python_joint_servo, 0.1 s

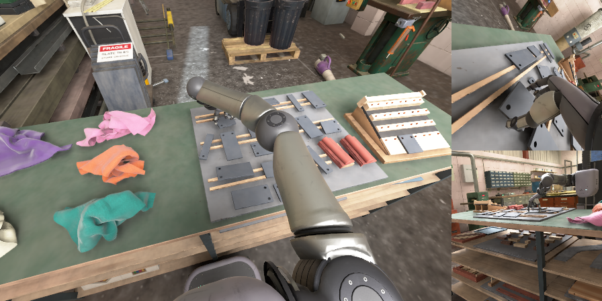R joints 95 12 74 48 -109 -99 116, 634 -147 861, 0 0 -100, 14 -99 0, 47, tips 12 -1 104, 13 79 105, 5 38 52, -9 35 47. Torso joints 681. Base. Head -14 53. Camera 124 -19 1346, 59 -15 -80, -25 -97 0
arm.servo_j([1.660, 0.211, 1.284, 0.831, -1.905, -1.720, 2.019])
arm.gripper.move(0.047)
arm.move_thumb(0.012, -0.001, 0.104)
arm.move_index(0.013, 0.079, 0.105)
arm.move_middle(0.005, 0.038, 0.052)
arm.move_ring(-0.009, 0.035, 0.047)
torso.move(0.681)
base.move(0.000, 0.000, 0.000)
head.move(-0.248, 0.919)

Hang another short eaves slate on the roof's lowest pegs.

arm.servo_j([1.675, 0.227, 1.285, 0.862, -1.904, -1.723, 2.012])
arm.gripper.move(0.032)
arm.move_thumb(0.013, 0.010, 0.105)
arm.move_index(0.013, 0.067, 0.106)
